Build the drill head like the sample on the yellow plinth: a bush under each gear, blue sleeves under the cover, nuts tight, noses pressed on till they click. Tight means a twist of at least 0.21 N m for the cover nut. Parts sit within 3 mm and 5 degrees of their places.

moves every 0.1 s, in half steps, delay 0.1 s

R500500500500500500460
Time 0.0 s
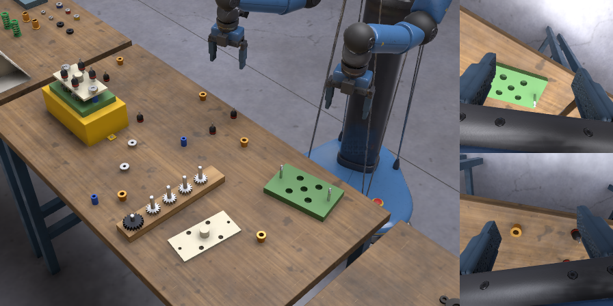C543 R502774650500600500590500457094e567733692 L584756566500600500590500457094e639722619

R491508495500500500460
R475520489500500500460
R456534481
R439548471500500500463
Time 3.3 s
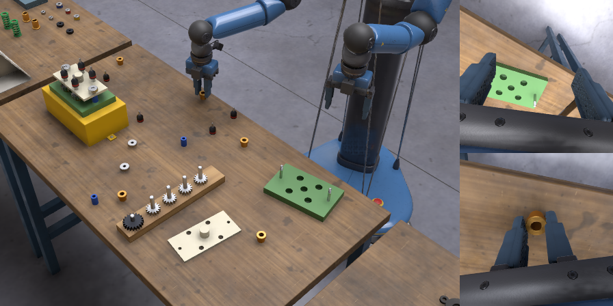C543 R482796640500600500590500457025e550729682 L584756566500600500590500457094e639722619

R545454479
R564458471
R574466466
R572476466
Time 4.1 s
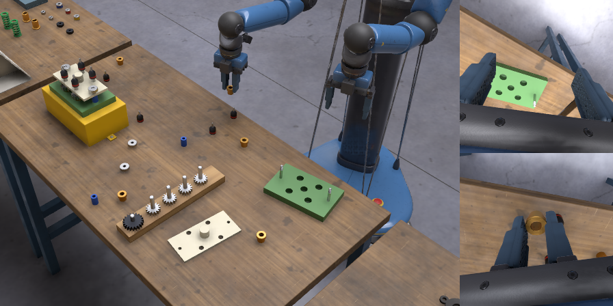C543 R505785630500600500590500457025e562732685 L584756566500600500590500457094e639722619

R504502498
hold
hold
B501500500
B504499499
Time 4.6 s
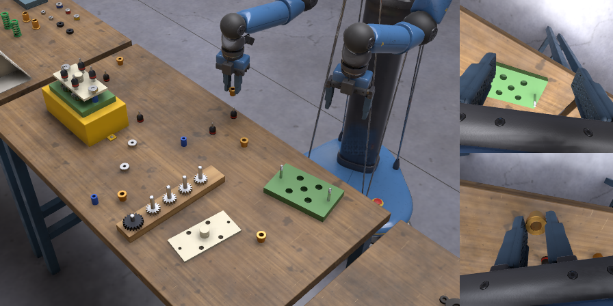C543 R506785629500600500590500457025e563732685 L584756566500600500590500457094e639722619

B508498498
B512497497
B516497496
B520496495
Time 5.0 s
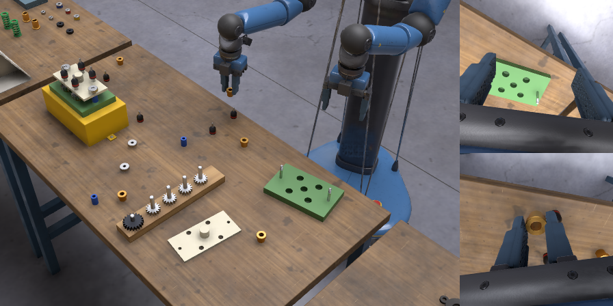C543 R503785627500600500590500457025e561732683 L581756564500600500590500456094e636722616

B523495494
B526494493
B528493492
B530493491
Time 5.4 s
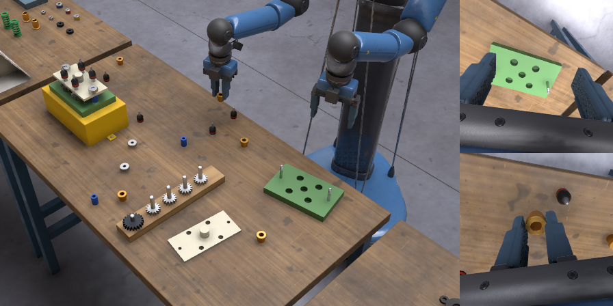C543 R494785620500600500589500455025e552732674 L570756555500600500589500454094e626722606

B533492491
B534492491
B535492491
B536492491
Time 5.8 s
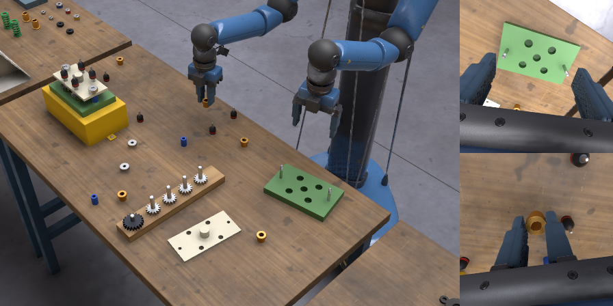C543 R483785613500600500588500452025e545732667 L558756546500600500588500452094e617722597

B536492490
B535492490
B534492491
B533492492
